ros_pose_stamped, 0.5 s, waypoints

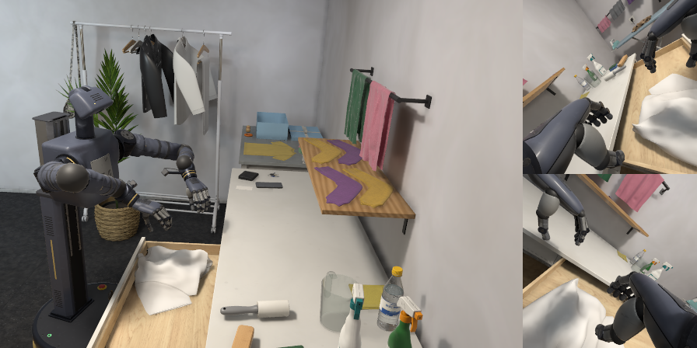R 452 -118 218, 30 6 -95, 93 19 30, 59, tips 15 10 124, 21 84 126, 4 84 125, -13 84 121, -27 86 110. L 518 77 224, 23 -18 -96, -73 62 -29, 59, tips 15 -10 124, 21 -84 125, 4 -84 125, -13 -84 122, -28 -87 109. Base. Camera 1241 -1497 1042, -25 90 -35, 95 29 6
right_pose: {position: {x: 0.4518, y: -0.1176, z: 0.2181}, orientation: {x: 0.624, y: 0.766, z: 0.119, w: 0.097}}
right_gripper: {position: 0.0593}
right_thumb: {thumb_x: 0.0146, thumb_y: 0.0096, thumb_z: 0.1244}
right_index: {index_x: 0.0212, index_y: 0.0837, index_z: 0.1256}
right_middle: {middle_x: 0.0036, middle_y: 0.0841, middle_z: 0.1253}
right_ring: {ring_x: -0.0127, ring_y: 0.0844, ring_z: 0.1214}
right_little: {little_x: -0.0274, little_y: 0.0864, little_z: 0.1096}
left_pose: {position: {x: 0.5179, y: 0.0772, z: 0.2237}, orientation: {x: -0.416, y: 0.897, z: -0.132, w: 0.066}}
left_gripper: {position: 0.0594}
left_thumb: {thumb_x: 0.0146, thumb_y: -0.0096, thumb_z: 0.1244}
left_index: {index_x: 0.0211, index_y: -0.0839, index_z: 0.1254}
left_middle: {middle_x: 0.0040, middle_y: -0.0840, middle_z: 0.1251}
left_ring: {ring_x: -0.0128, ring_y: -0.0845, ring_z: 0.1216}
left_little: {little_x: -0.0279, little_y: -0.0867, little_z: 0.1093}
base: {forward: 0.0000, left: 0.0000, turn_left: 0.000}

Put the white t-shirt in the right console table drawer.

right_pose: {position: {x: 0.4525, y: -0.1185, z: 0.2172}, orientation: {x: 0.624, y: 0.766, z: 0.119, w: 0.097}}
right_gripper: {position: 0.0583}
right_thumb: {thumb_x: 0.0146, thumb_y: 0.0094, thumb_z: 0.1243}
right_index: {index_x: 0.0212, index_y: 0.0839, index_z: 0.1256}
right_middle: {middle_x: 0.0037, middle_y: 0.0837, middle_z: 0.1254}
right_ring: {ring_x: -0.0127, ring_y: 0.0841, ring_z: 0.1214}
left_pose: {position: {x: 0.5475, y: 0.0369, z: 0.1711}, orientation: {x: -0.377, y: 0.915, z: -0.100, w: 0.100}}
left_gripper: {position: 0.0504}
left_thumb: {thumb_x: 0.0151, thumb_y: -0.0143, thumb_z: 0.1244}
left_index: {index_x: 0.0211, index_y: -0.0810, index_z: 0.1254}
left_middle: {middle_x: 0.0040, middle_y: -0.0820, middle_z: 0.1251}
left_ring: {ring_x: -0.0128, ring_y: -0.0834, ring_z: 0.1216}
left_little: {little_x: -0.0279, little_y: -0.0854, little_z: 0.1093}
base: {forward: 0.0000, left: 0.0000, turn_left: 0.001}
